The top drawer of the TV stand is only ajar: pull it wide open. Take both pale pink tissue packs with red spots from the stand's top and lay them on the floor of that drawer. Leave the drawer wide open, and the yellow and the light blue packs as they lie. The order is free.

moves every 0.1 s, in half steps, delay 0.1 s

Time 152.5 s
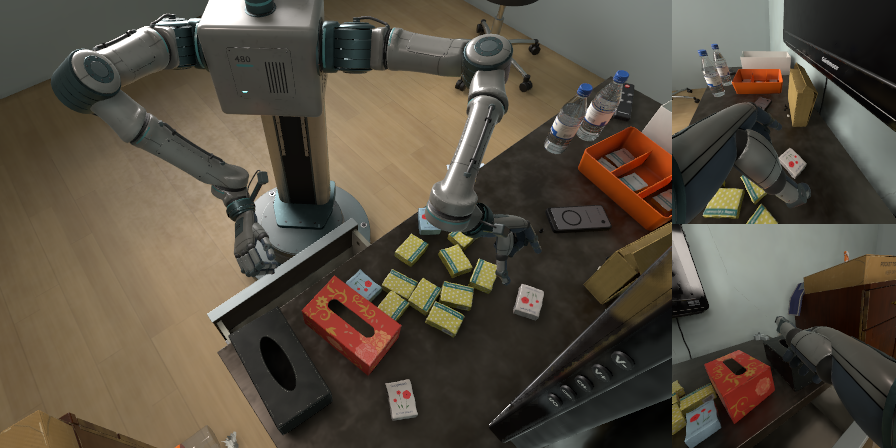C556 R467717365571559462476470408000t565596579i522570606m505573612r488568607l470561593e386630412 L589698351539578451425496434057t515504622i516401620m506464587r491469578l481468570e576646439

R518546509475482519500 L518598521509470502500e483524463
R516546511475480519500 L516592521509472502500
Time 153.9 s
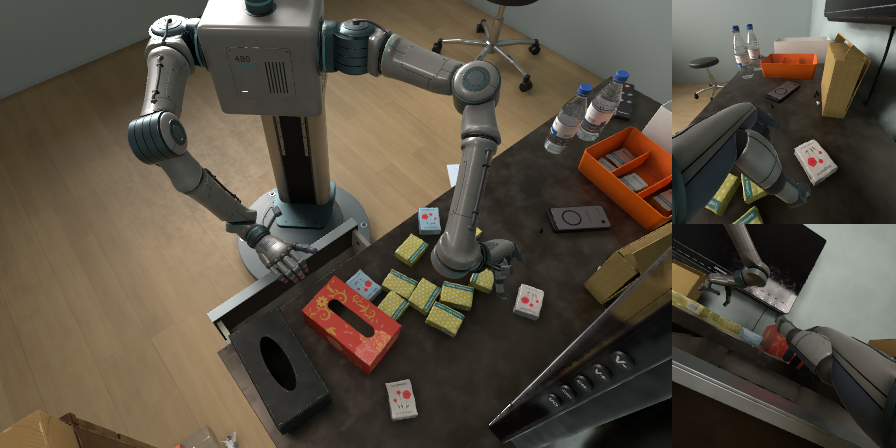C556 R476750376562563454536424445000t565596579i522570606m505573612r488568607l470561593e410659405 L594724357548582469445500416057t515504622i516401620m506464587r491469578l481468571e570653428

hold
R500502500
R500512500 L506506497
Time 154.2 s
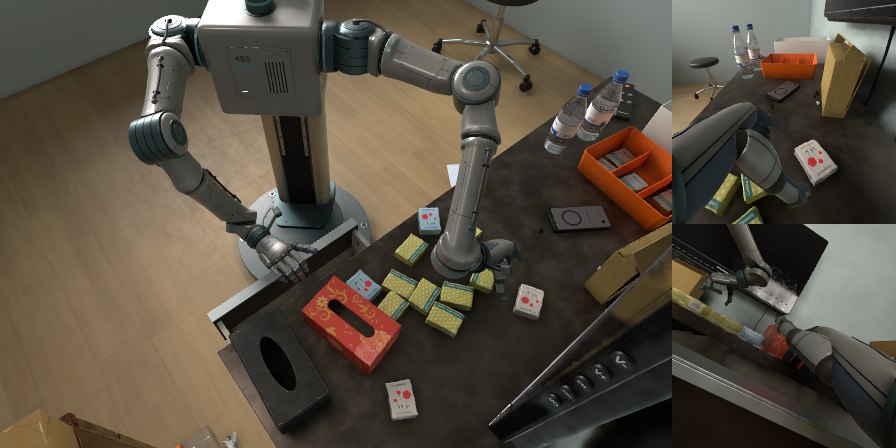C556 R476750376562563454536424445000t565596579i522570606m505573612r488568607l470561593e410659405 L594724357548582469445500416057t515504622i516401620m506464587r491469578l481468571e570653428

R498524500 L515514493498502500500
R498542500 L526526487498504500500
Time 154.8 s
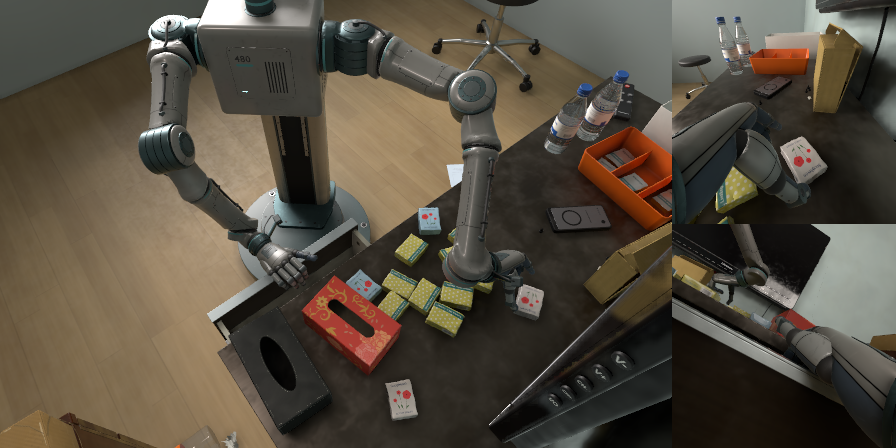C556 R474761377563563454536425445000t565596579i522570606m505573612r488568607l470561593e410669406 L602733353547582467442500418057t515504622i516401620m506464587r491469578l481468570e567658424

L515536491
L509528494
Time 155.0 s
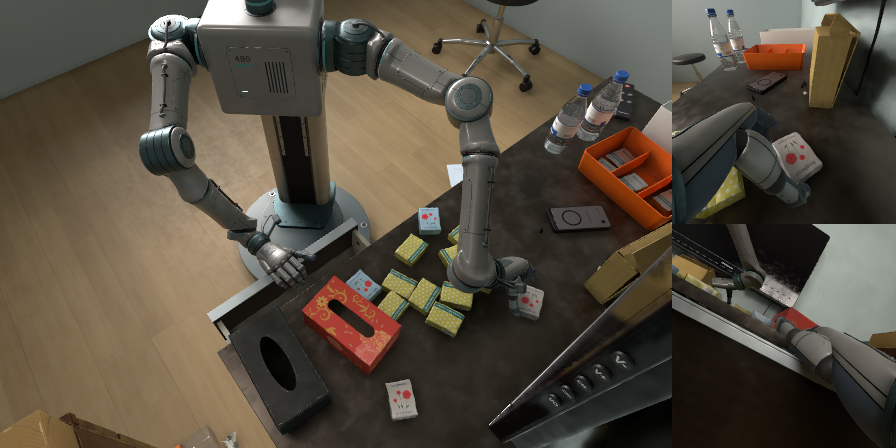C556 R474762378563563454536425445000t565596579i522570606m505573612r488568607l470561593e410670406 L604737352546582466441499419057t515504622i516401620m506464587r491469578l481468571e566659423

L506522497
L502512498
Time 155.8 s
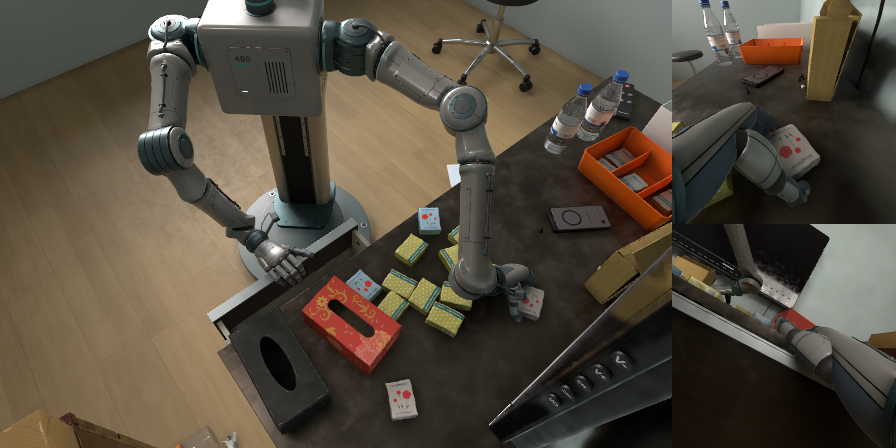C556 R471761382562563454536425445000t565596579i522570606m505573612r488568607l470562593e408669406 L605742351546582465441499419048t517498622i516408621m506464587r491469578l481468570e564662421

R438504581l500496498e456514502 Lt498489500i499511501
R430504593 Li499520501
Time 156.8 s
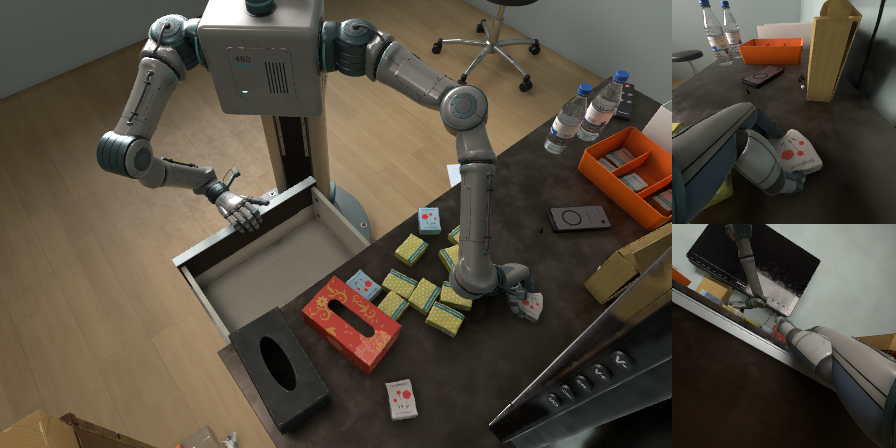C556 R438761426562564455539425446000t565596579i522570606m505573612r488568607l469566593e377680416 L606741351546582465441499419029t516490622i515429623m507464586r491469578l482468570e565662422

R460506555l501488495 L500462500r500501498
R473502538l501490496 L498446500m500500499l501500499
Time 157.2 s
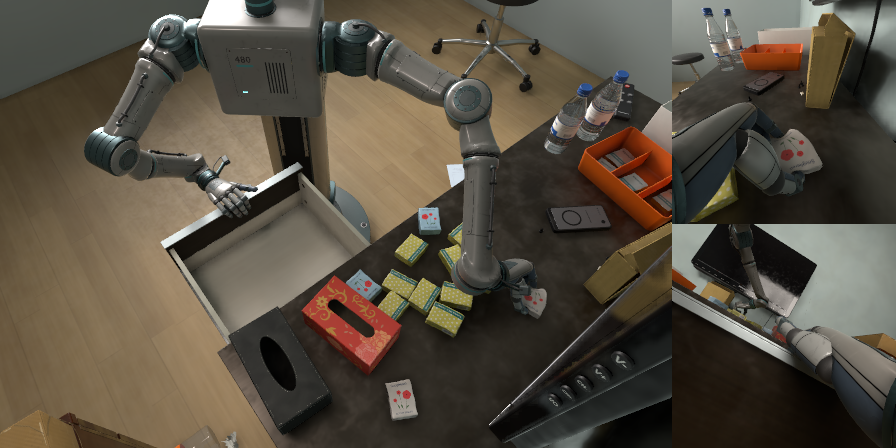C556 R431761435563564456538425446000t565596579i522570606m505573612r488568607l469558591e371683420 L605733351546582466441499419027t515490622i515431623m507464585r491469576l482468568e567657424

Rl500495498 L500456500
Rl501496498 L498474500
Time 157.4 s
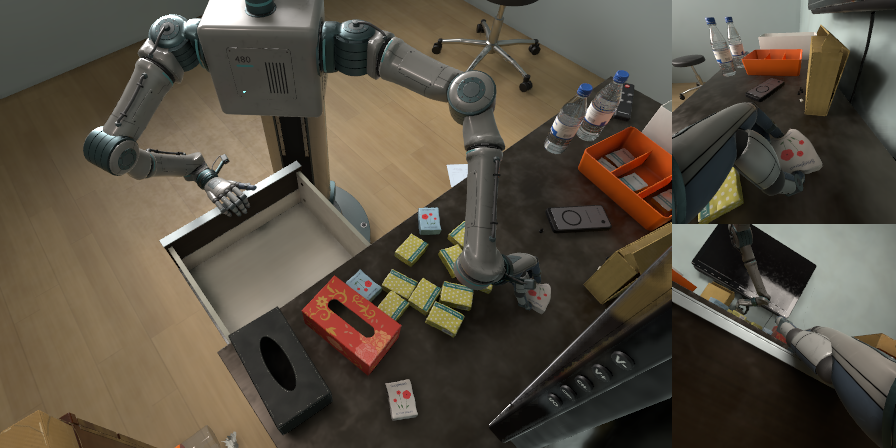C556 R431761435563564456538425446000t565596579i522570606m505573612r488568607l469557591e371683421 L606727351546582466441499419027t515490622i515431623m507464584r491469576l482468568e568655426

Rl501497498 L500486500
Rl501497498
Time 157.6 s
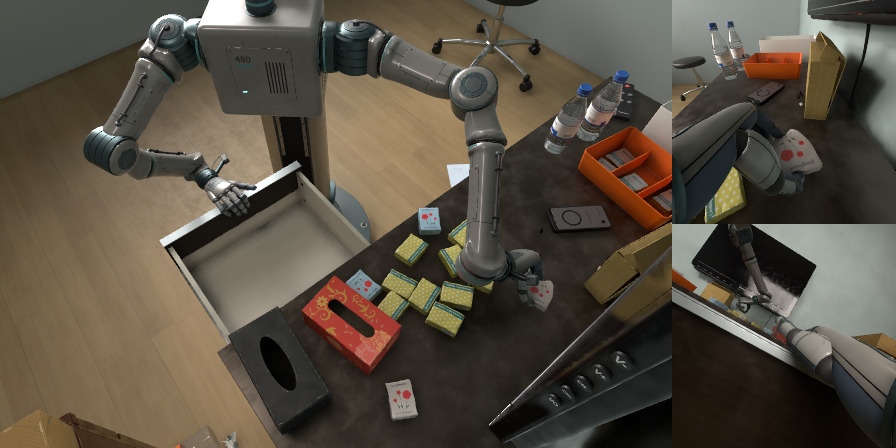C556 R431762435563564455538425446000t565596579i522570606m505573612r488568607l469558592e371683421 L605724351546582466441499419027t515490622i515431623m507464584r491469576l482468568e568654426

Rl501498499
hold
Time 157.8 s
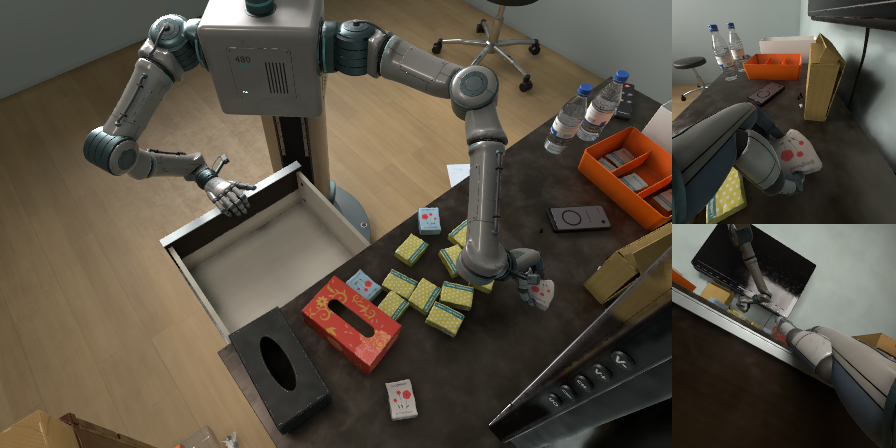C556 R431762435563564455537425445000t565596579i522570606m505573612r488568607l469559592e370683421 L606724351546582466441499419027t515490622i515431623m507464584r491469576l482468568e568654426

Rl500498499
R497496505l500498499 L494498503
R502488500l501498499 L483496505500504500500
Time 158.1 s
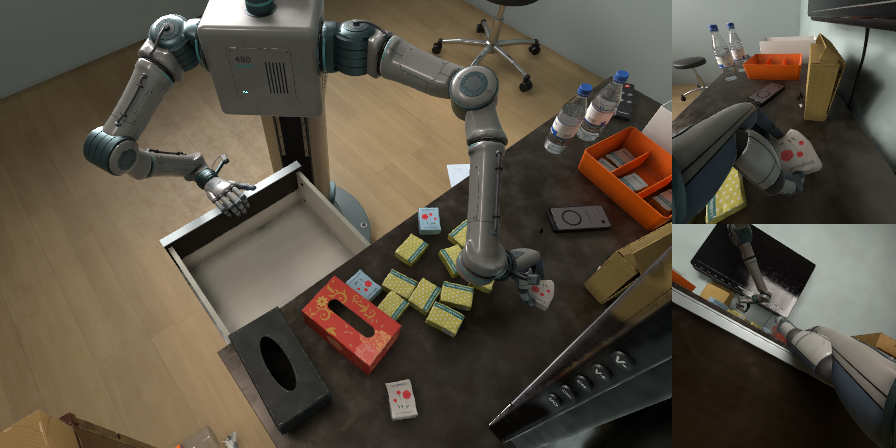C556 R431761435563564455537425445000t565596579i522570606m505573612r488568607l469559592e370683421 L605724351546582466441499419027t515490622i515431623m507464584r491469576l482468568e569654426

R503472495l501499499e497480493 L465490509500508500500
R503446495e491460487 L439484514500512500500
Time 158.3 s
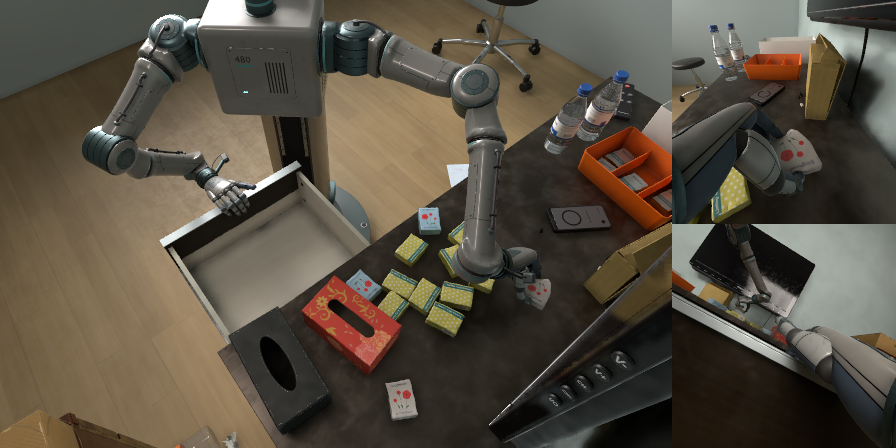C556 R431760435563564455537425445000t565596579i522570606m505573612r488568607l470558592e370683420 L603724352545582465439499420027t515490622i515431623m507464584r491469576l482468568e569654427

R498428498l501501500e480442490 L420482517500516500500
R479420506l500502501e467432500 L405480522500518500500e511492524
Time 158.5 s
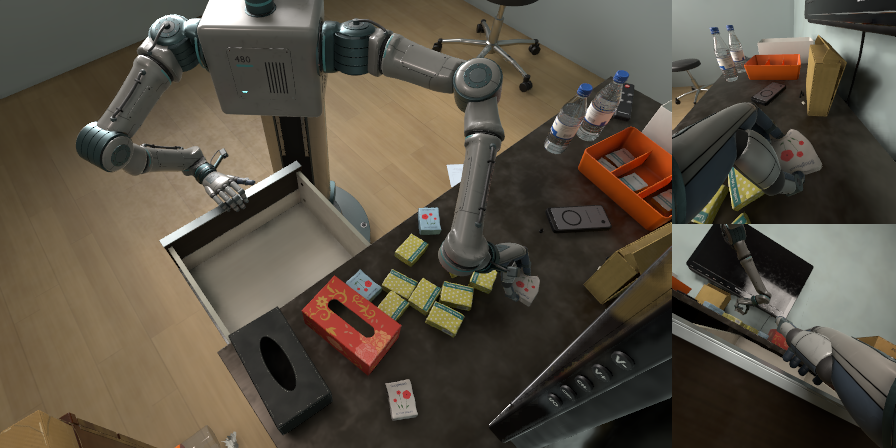C556 R431753435563564455536425445000t565596579i522570606m505573612r488568607l470558591e370678419 L595722353543582462435499424027t515490622i515431623m507464584r491469576l482468568e570652429

R458420516l500503501e457428510 L397478524500520500500
R441428523e453428519 L397480524502520500500
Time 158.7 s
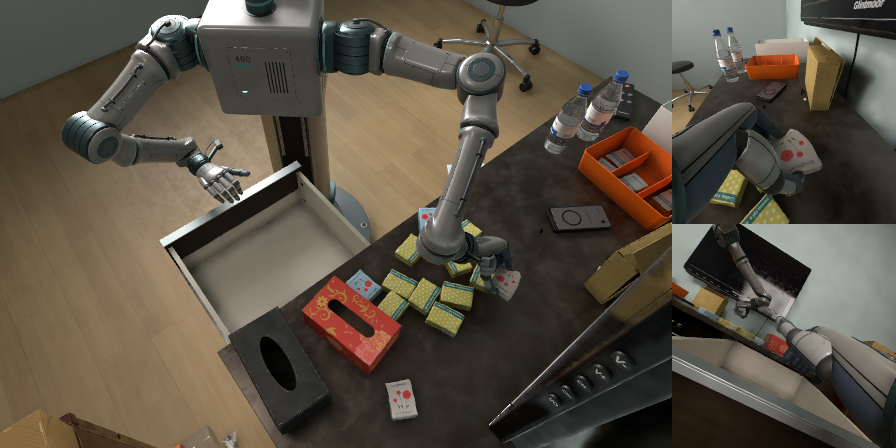C556 R426742436562564455537425445000t565596579i522570606m505573612r488568607l470560592e364666419 L581719356540582458428499430027t515490622i515431623m507464584r491469576l482468568e573651432

R432438525l499502501e454430525 L397482524502520500500
R434444525e459436528 L394486522500522500500
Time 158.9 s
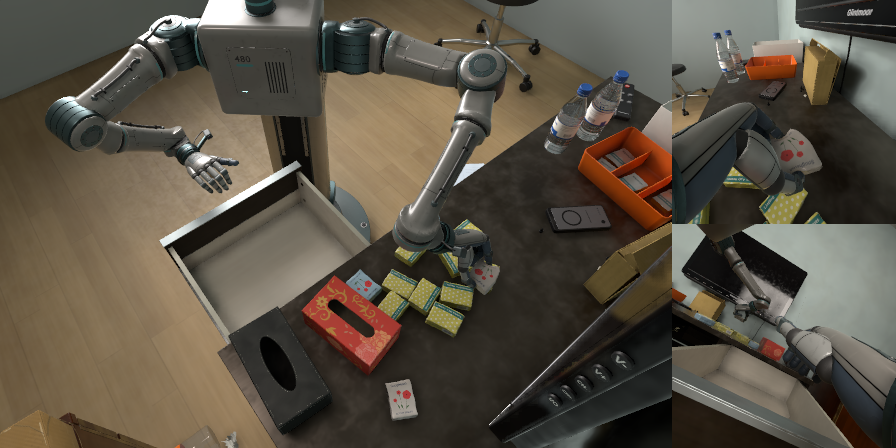C556 R421736438562564454537425445000t565596579i522570606m505573612r488568607l470561592e361663420 L573717358538582457425500434027t515490622i515431623m507464584r491469576l482468568e573650433

R443452521e471444528 L395488524500522500500
R462468513e483462518 L397490524500520500500
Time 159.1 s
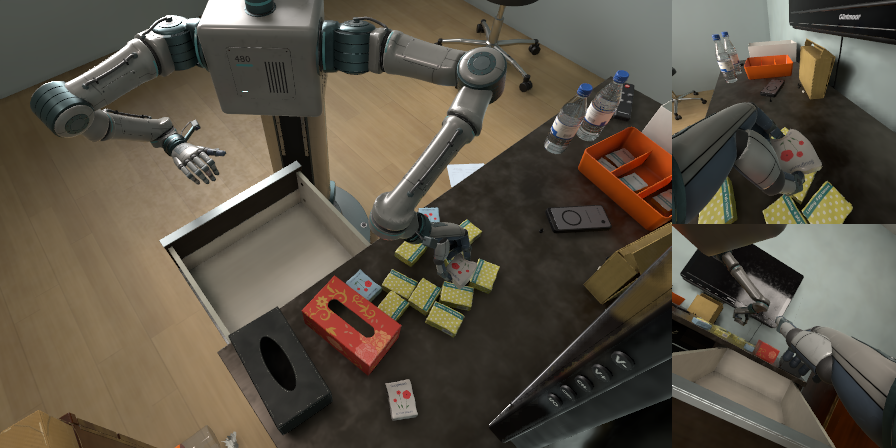C556 R413729441562564454536425445000t565596579i522570606m505573612r488568607l469562593e356652425 L558715362533581452418500443027t515490622i515431623m507464584r491469576l482468568e571648431

R477482508 L395494524502520500500
L394496522502520500500
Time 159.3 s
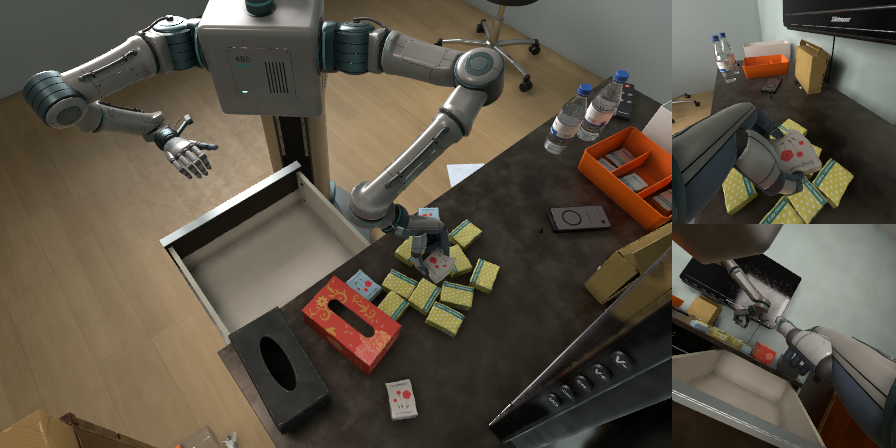C556 R410727442562564454536425445000t565596579i522570606m505573612r488568607l469562593e355650426 L546714364530581450414500449027t515490622i515431623m507464584r491469576l482468568e569646427

L394498522500520500500
L394500522500520502500i500505500
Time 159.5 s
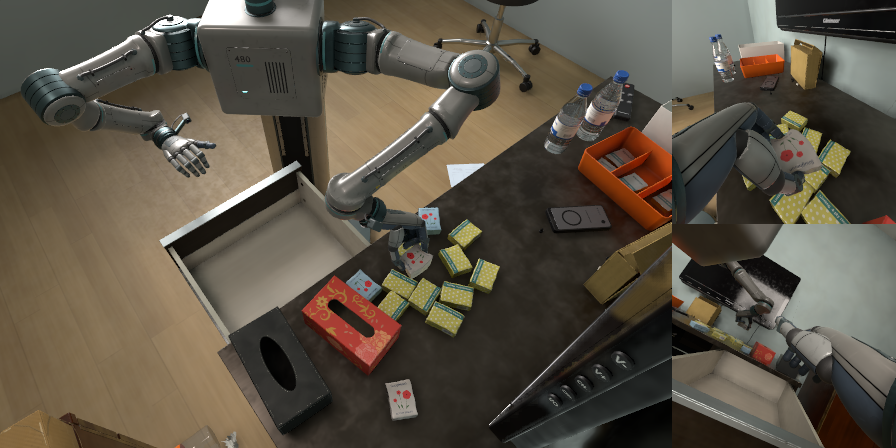C556 R410726442562563454536425445000t565596579i522570606m505573612r488568607l469562593e355650426 L537714366527581449411500454027t515490622i515431623m507464584r491469576l482468568e567645425

L394500522500522502500
L395500524500522500500e445498449
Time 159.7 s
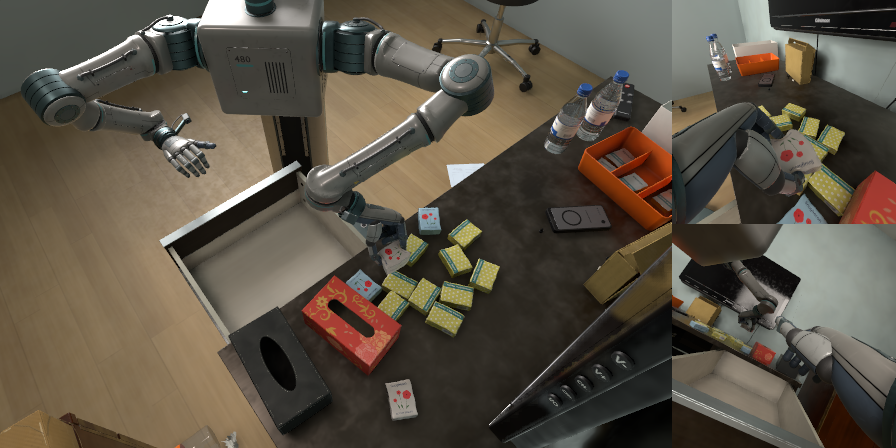C556 R410727442562563454536425445000t565596579i522570606m505573612r488568607l469562593e355650426 L523714369521581446407500463027t515490622i515430623m507464584r491469576l482468568e559643416

L395502524502522500500
L396508522502522502500
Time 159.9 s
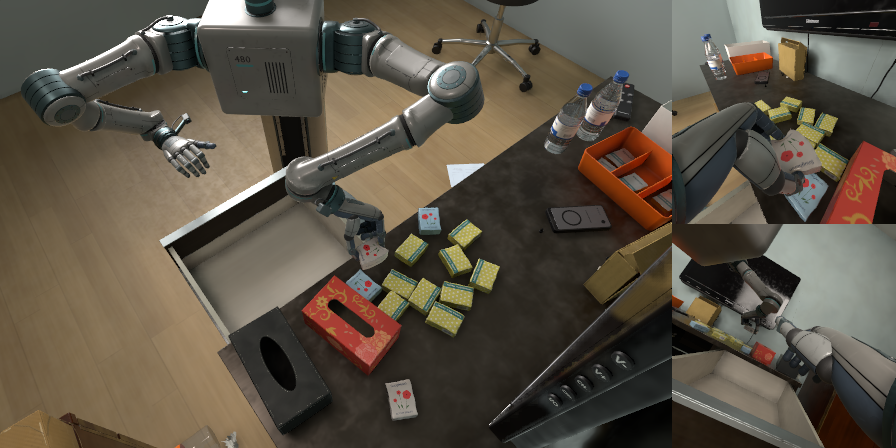C556 R410727442562563454536425445000t565596579i522570606m505573612r488568607l469562593e355650426 L511714372517581445404501471027t515490622i515431623m507464584r491469576l482468568e552643411

L398516522500522502500
L401530523500524500500
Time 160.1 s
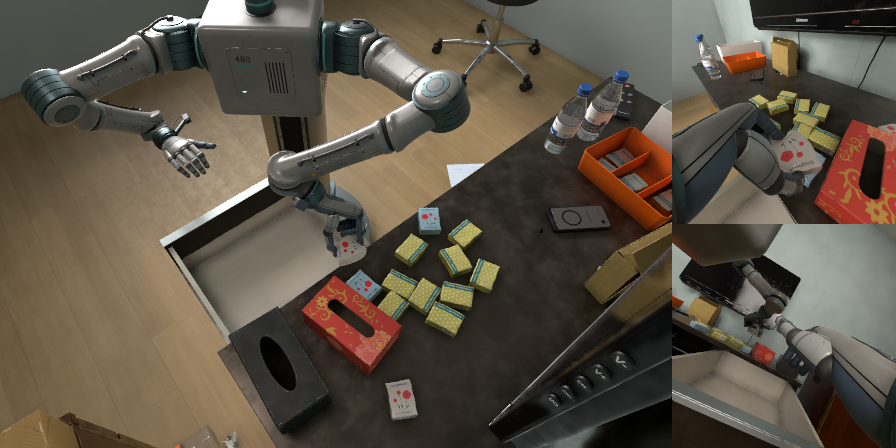C556 R410727442562563454536425445000t565596579i522570606m505573612r488568607l469562593e355650426 L502715374513582444403500477027t515490622i515432623m507464584r491469576l482468568e548643408

L408546520500526500500
L420564517500526502500e433550470
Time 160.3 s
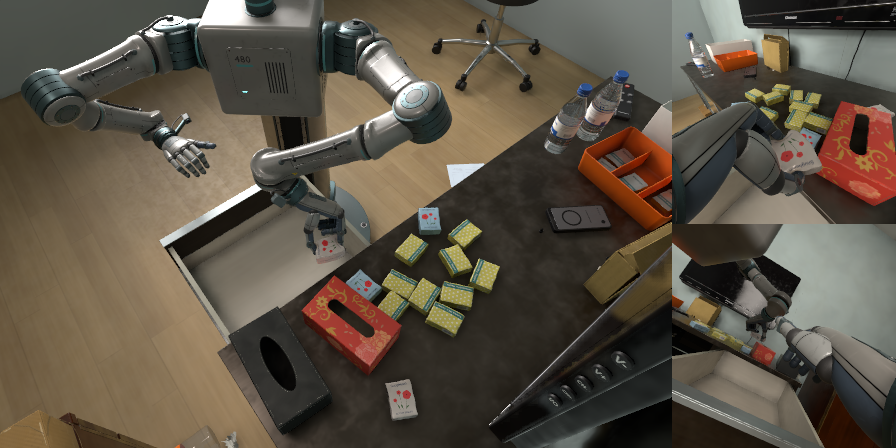C556 R410727442562563454536425445000t565596579i522570606m505573612r488568607l469562593e355650426 L489721377507581442401501489027t515490622i515432623m507464584r491469576l482468568e534647401

L434578515500526502500e445564478
L447588512500524502500e455570488
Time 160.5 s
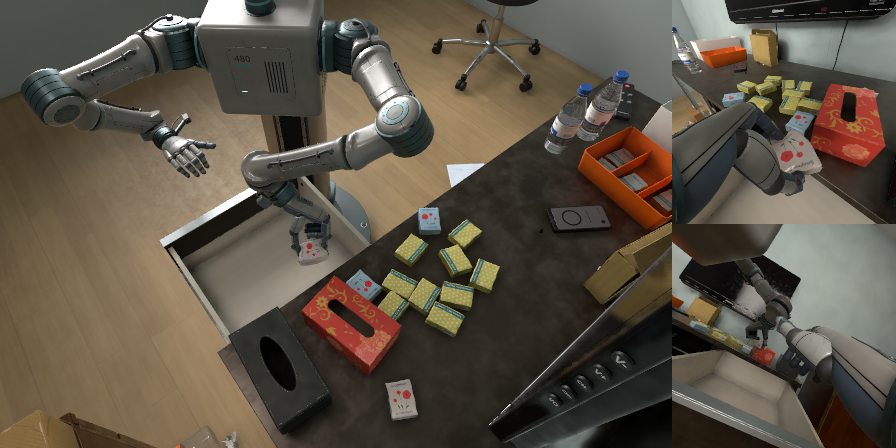C556 R410727442562563454536425445000t565596579i522570606m505573612r488568607l469562593e355650426 L481729379501582442400500498027t515490622i515432623m507464584r491469576l482468568e528653398

L457598510500524500500
L469602506500524500500
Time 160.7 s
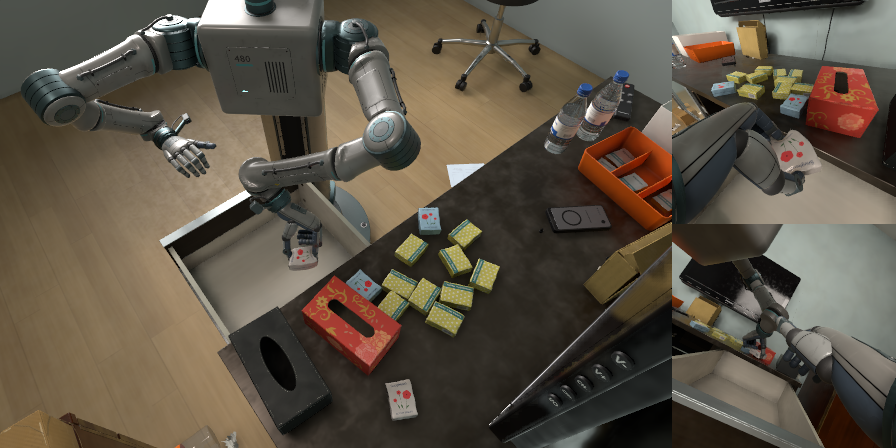C556 R410727442562563454536425445000t565596579i522570606m505573612r488568607l469562593e355650426 L475740380496582442400501507027t515490622i515432623m507464584r491469576l482468568e523661397

L477604506500522502500
L479604506500520502500
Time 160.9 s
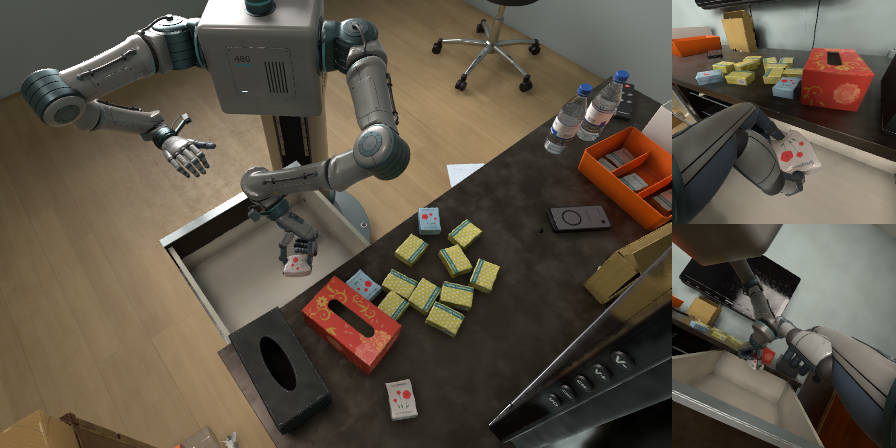C556 R410727442562563454536425445000t565596579i522570606m505573612r488568607l469562593e355650426 L473749380493582443401501514027t515490622i515432623m507464584r491469576l482468568e521665397

L478604504500522500500
L476606505500522500500e482574522
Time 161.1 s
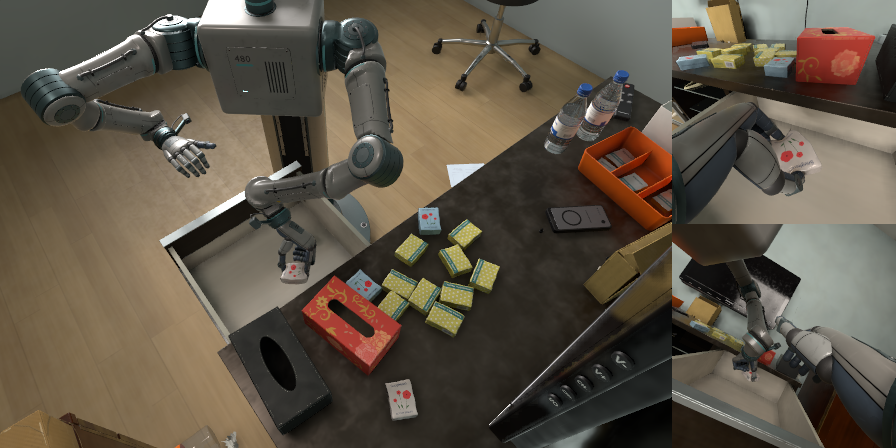C556 R410727442562563454536425445000t565596579i522570606m505573612r488568607l469562593e355650426 L469764381487582444403501523027t515490622i515432623m507464584r491469576l482468568e516677400

L481602506500520500500e487574527
L487590505502516500500
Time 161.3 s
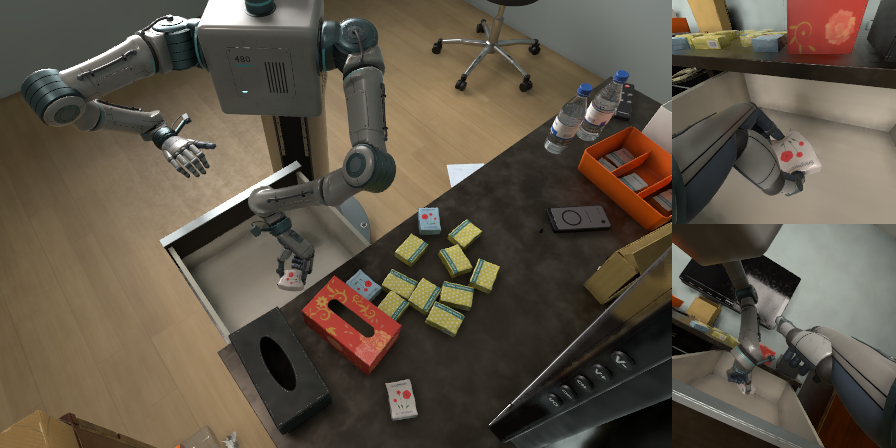C556 R410727442562563454536425445000t565596579i522570606m505573612r488568607l469562593e355650426 L466775382483581445405501531027t515490622i515432623m507464584r491469576l482468568e514685403

L491574504502512500500
L496550501
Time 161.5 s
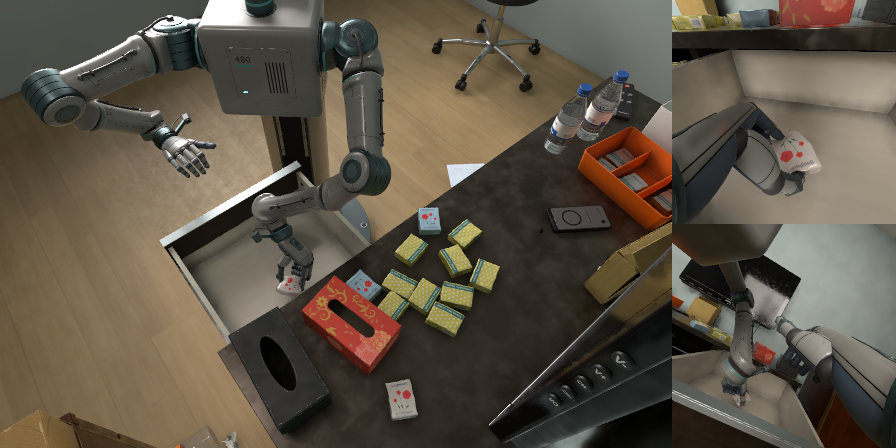C556 R410727442562563454536425445000t565596579i522570606m505573612r488568607l469562593e355650426 L465784382481582446406501535027t515490622i515432623m507464584r491469576l482468568e512691405

L500530500500502502500
L500512500
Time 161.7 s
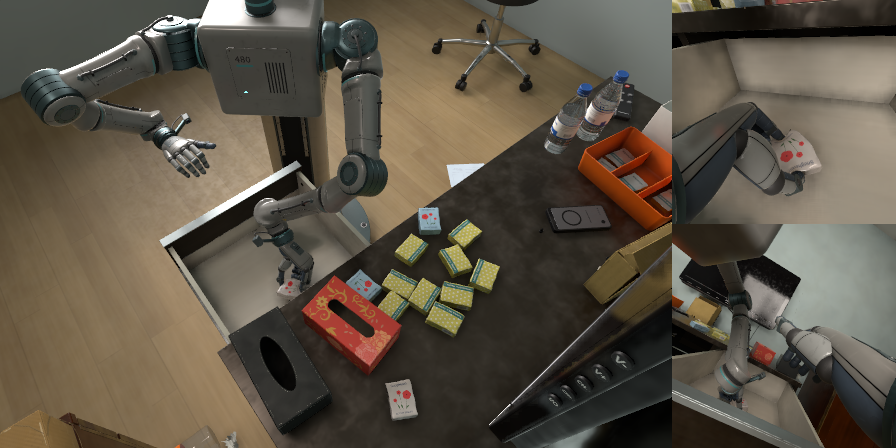C556 R410727442562563454536425445000t565596579i522570606m505573612r488568607l469562593e355650426 L465787382480582446407501536027t515490622i515432623m507464584r491469576l482468568e512693407

hold
hold
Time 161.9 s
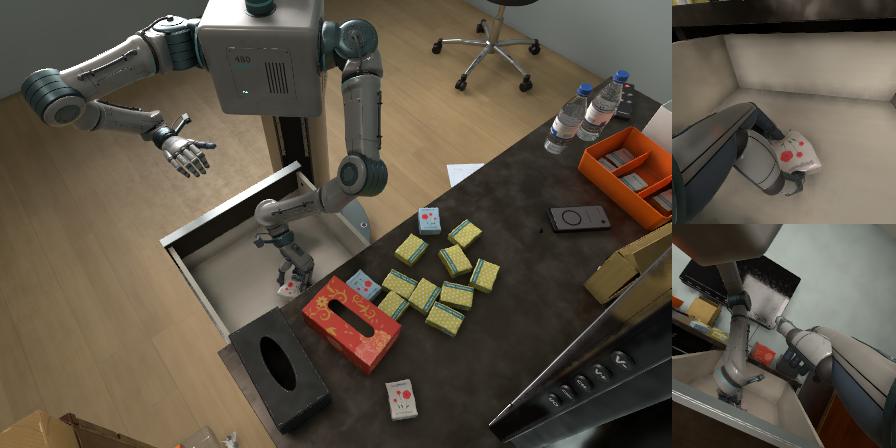C556 R410727442562563454536425445000t565596579i522570606m505573612r488568607l469562593e355650426 L465787382480582446407500536027t515490622i515432623m507464584r491469576l482468568e512693407

hold
hold
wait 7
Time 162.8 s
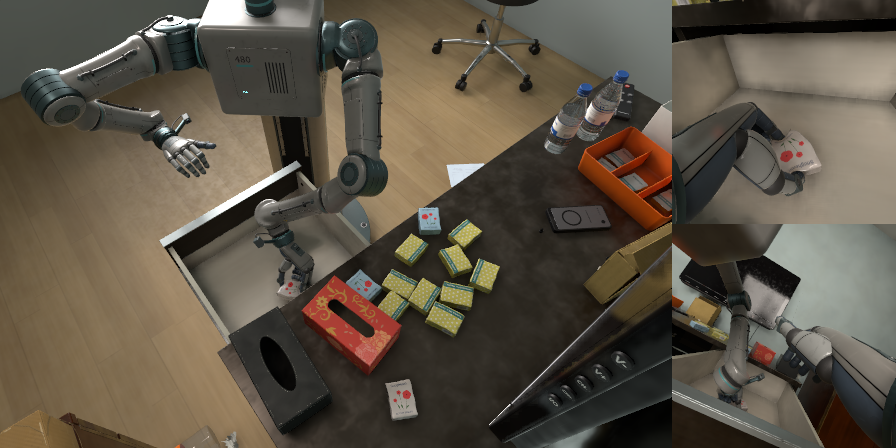C556 R410727442562563454536425445000t565596579i522570606m505573612r488568607l469562593e355650426 L465787382480582446407500536027t515490622i515432623m507464584r491469576l482468568e512693407

Lt500497500
Lt500488499i502513498m500501499r500500498e484488493
Lt501478496i503523494m500502496r500501496l501501497e460468481
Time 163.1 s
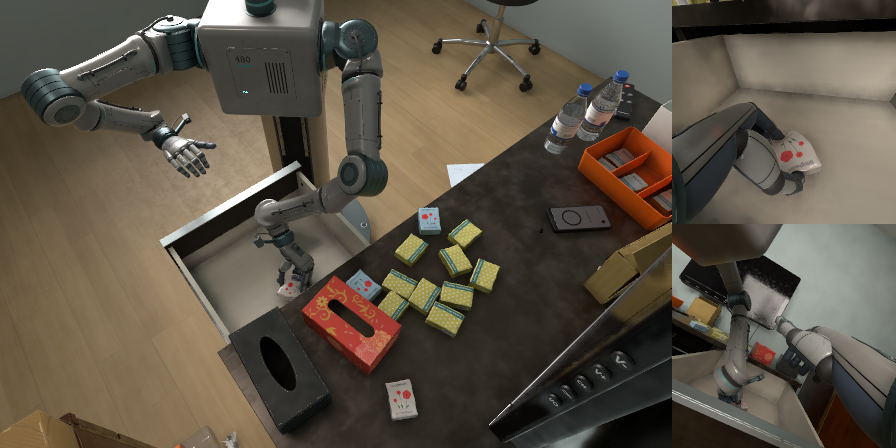C556 R410727442562563454536425445000t565596579i522570606m505573612r488568607l469562593e355650426 L465787382480582446407500536026t515489622i515432623m507464584r491469576l482468568e512693407

L500500498t502472494i505527492l501501496e445456478
Lt502475494i504523492m500502496r500501496l502501496e439454481
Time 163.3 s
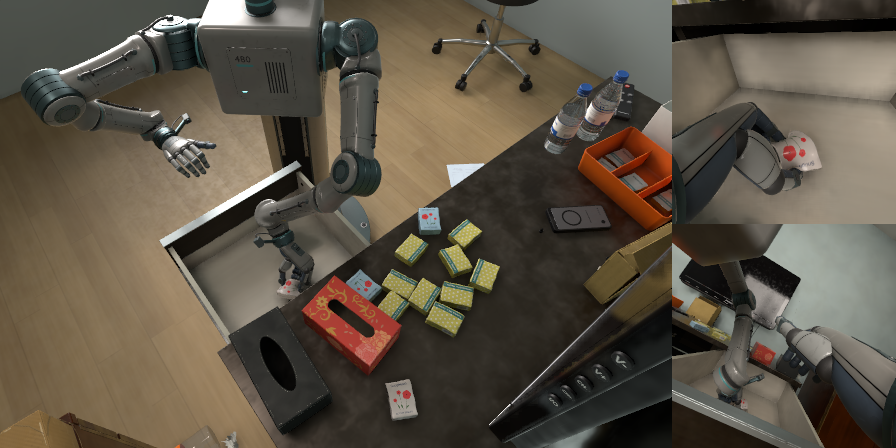C556 R410727442562563454536425445000t565596579i522570606m505573612r488568607l469562593e355650426 L465788382479582446407500536001t516474620i518450619m507466581r492470574l482469566e505687404

Lt502478493i503519491m500501496r500501496l502500496e437456488
Lt499501503i497482505m500497506r500499503l500499503e434456494
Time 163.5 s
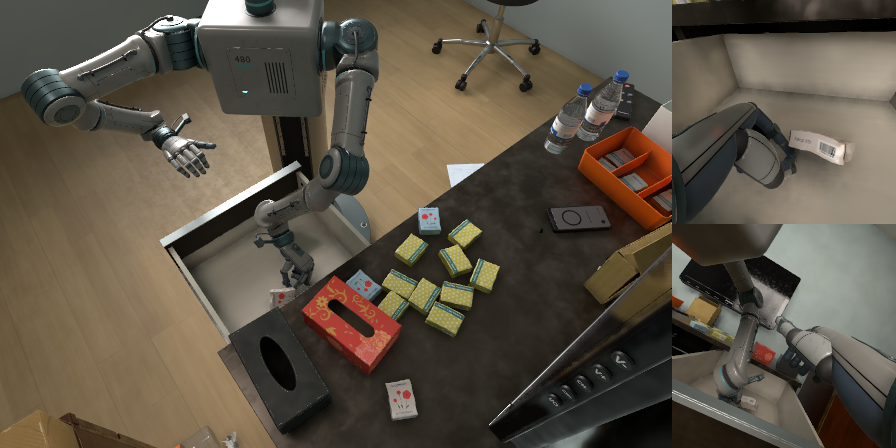C556 R410727442562563454536425445000t565596579i522570606m505573612r488568607l469562593e355650426 L465788382479582446407500536000t516466618i520456617m507467580r492470572l483469564e502685403

Lt499502504r500498505e439462500
Lr500498506
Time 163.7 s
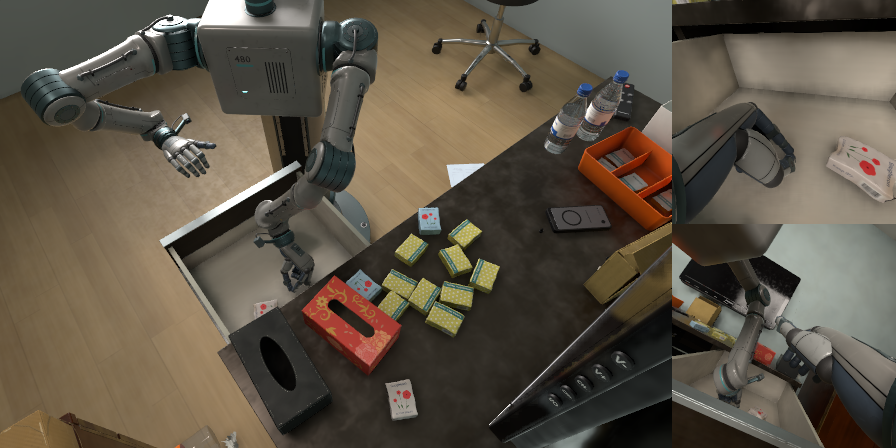C556 R410727442562563454536425445000t565596579i522570606m505573612r488568607l469562593e355650426 L465788382479582446407500536000t515466620i518445621m507465584r492470575l483469566e491678402

Li498493502l499499505
hold
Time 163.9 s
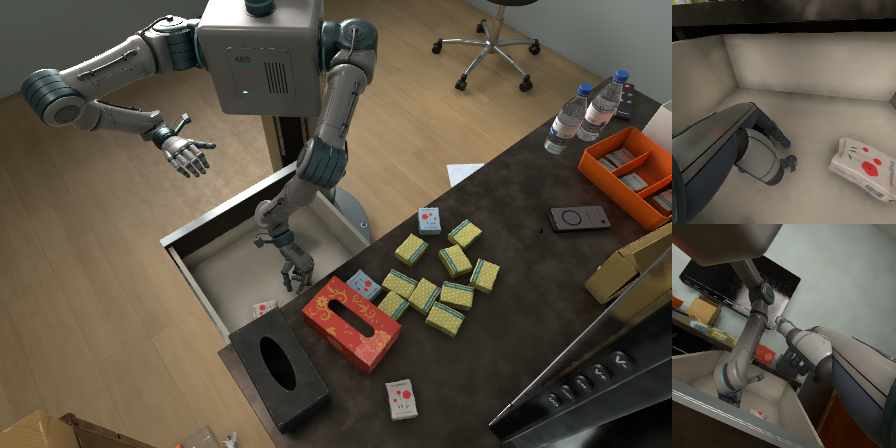C556 R410727442562563454536425445000t565596579i522570606m505573612r488568607l469562593e355650426 L465788382479582446407500536002t515468622i517438622m507464586r492469577l482468568e490678402

L500500500
L500496500t500512500i499488501
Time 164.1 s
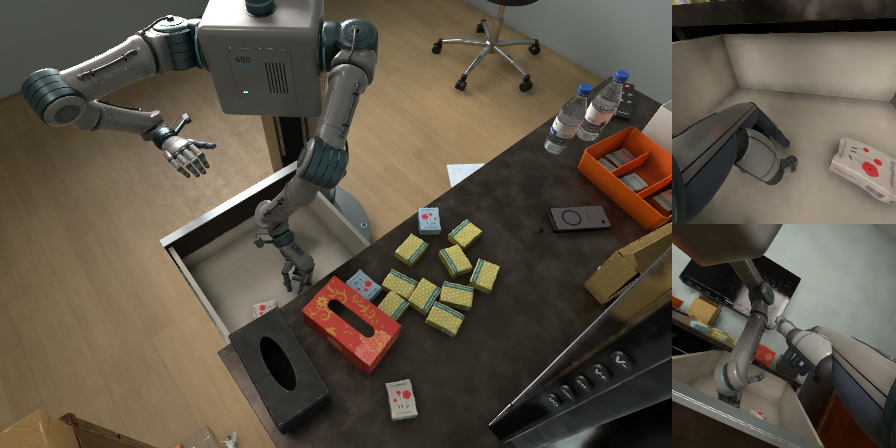C556 R410727442562563454536425445000t565596579i522570606m505573612r488568607l469562593e355650426 L465787382480582446407500536002t515468622i516438622m507463586r492469578l482468570e490678402

L500484502t500524500i499476500
L501464504t500532500i499467498
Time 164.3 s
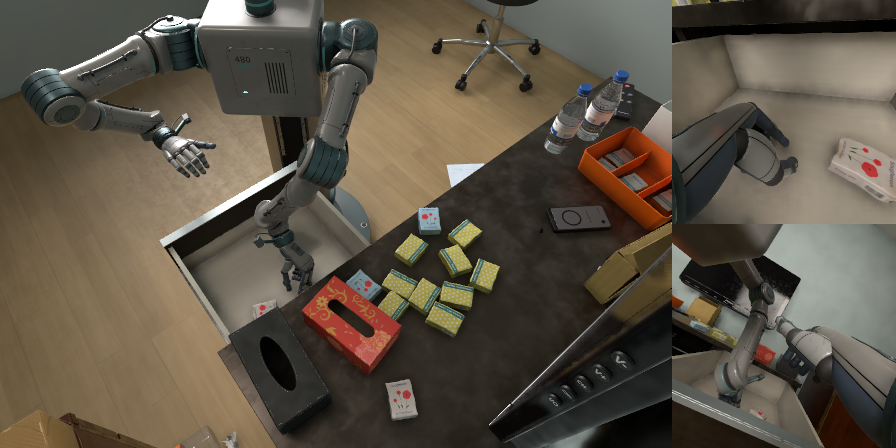C556 R410727442562563454536425445000t565596579i522570606m505573612r488568607l469562593e355650426 L465786382480582446407500536017t515477623i515427623m507463586r492469578l482468570e490676402

L503440506500502500500t500526500i500474497
L503420506498504500500t500517499
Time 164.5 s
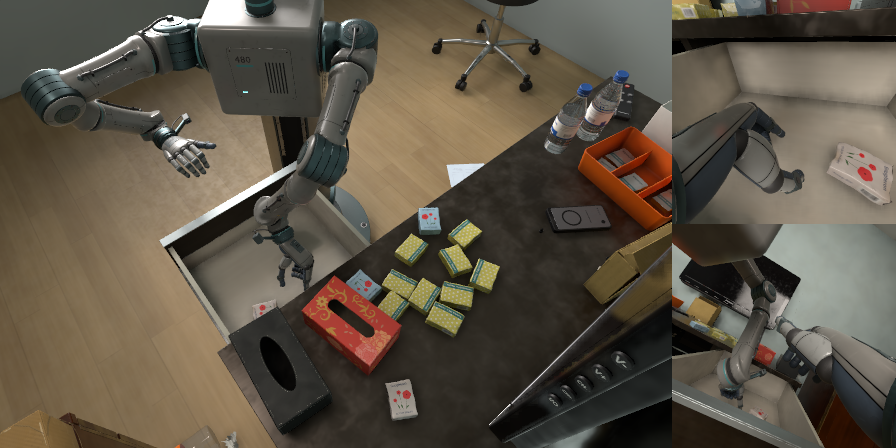C556 R410727442562563454536425445000t565596579i522570606m505573612r488568607l469562593e355650426 L465782383479582446407500536041t515493623i515411622m507463586r492469578l482468570e491674401

L501404504498508502500
L500396502498512502500
